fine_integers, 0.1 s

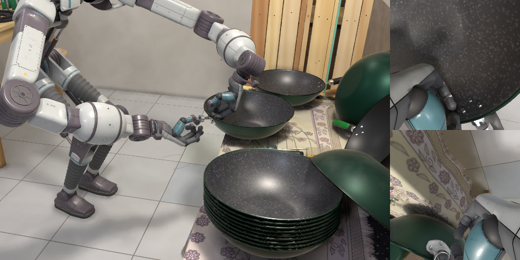R 672 -59 615, 60 70 38, 16 35 -92, 1, tips 24 43 133, 27 74 135, 9 55 93. L 687 -14 647, -69 -60 -40, -7 -50 86, 0, tips 24 -44 133, 27 -73 135, 9 -54 93. Base. Camera 1252 -1411 1347, -36 81 -46, 91 42 2
67184,-5890,61487,-11026,4776,-5295,124,2351,4282,13310,2660,7432,13547,874,5460,9273,68675,-1448,64652,19959,-5331,-7626,0,2406,-4377,13307,2679,-7290,13532,893,-5402,9275,0,0,0

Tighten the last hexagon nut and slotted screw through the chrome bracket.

67712,-6199,61484,-11108,4530,-4685,200,2432,4190,13329,2648,7406,13534,872,5466,9290,68712,-1436,64561,19954,-5329,-7631,45,2411,-4379,13316,2656,-7289,13523,890,-5485,9263,1,-11,0
